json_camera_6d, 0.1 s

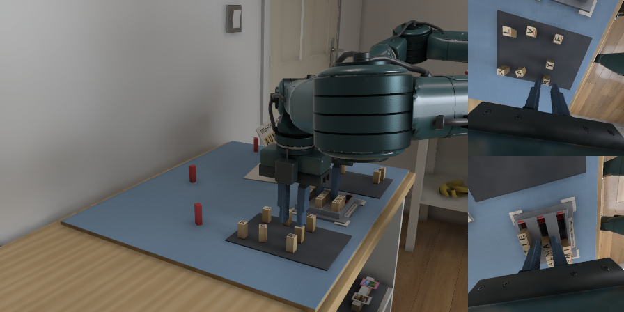R 202 76 962, 1 95 31, 85 15 -50, 21. L 102 105 771, 0 95 31, 86 16 -49, 21. Base. Camera 1222, -1 -95 -31
{"right": {"position": [0.202, 0.076, 0.962], "rotation": [0.520, -0.269, 0.810, 0.854, 0.153, -0.498], "gripper": 0.021}, "left": {"position": [0.102, 0.105, 0.771], "rotation": [0.510, -0.270, 0.817, 0.860, 0.155, -0.486], "gripper": 0.021}, "base": [0.000, 0.000, 0.000]}

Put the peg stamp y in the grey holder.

{"right": {"position": [0.203, 0.065, 0.959], "rotation": [0.521, -0.269, 0.810, 0.854, 0.153, -0.498], "gripper": 0.021}, "left": {"position": [0.103, 0.106, 0.772], "rotation": [0.510, -0.270, 0.817, 0.860, 0.155, -0.486], "gripper": 0.021}, "base": [0.000, 0.000, 0.000]}
